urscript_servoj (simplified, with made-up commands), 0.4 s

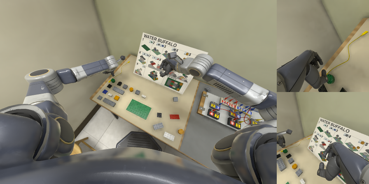R joints 55 75 -90 110 56 -52 72, 503 -86 228, 0 50 -87, 100 0 0, 12, tips 17 28 106, 17 66 108, 6 43 74, -10 40 66, -22 39 59. L joints 39 70 -102 74 35 -75 98, 590 275 62, 0 0 -100, -67 -74 0, 8, tips 18 -31 107, 18 -64 108, 6 -43 74, -10 -40 66, -21 -39 60. Torso joints 589. Base. Camera 100 6 671, 49 5 -87, 9 -100 0
right: servoj([0.9526, 1.3143, -1.5760, 1.9285, 0.9778, -0.9156, 1.2513])
right: rq_move(222)
right: set_thumb([0.017, 0.028, 0.106])
right: set_index([0.017, 0.066, 0.108])
right: set_middle([0.006, 0.043, 0.074])
right: set_ring([-0.010, 0.040, 0.066])
right: set_little([-0.022, 0.039, 0.059])
left: servoj([0.6733, 1.2237, -1.7761, 1.2894, 0.6133, -1.3176, 1.7092])
left: rq_move(234)
left: set_thumb([0.018, -0.031, 0.107])
left: set_index([0.018, -0.064, 0.108])
left: set_middle([0.006, -0.043, 0.074])
left: set_ring([-0.010, -0.040, 0.066])
left: set_little([-0.021, -0.039, 0.060])
set_torso([0.589])
set_base([0.000, 0.000, 0.0000])

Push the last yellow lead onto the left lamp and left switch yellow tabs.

right: set_thumb([0.017, 0.027, 0.107])
right: set_little([-0.021, 0.039, 0.059])
left: servoj([0.6383, 1.1982, -1.7746, 1.2293, 0.5993, -1.2897, 1.7089])
left: rq_move(235)
left: set_middle([0.006, -0.043, 0.075])
set_base([0.000, 0.000, 0.0002])
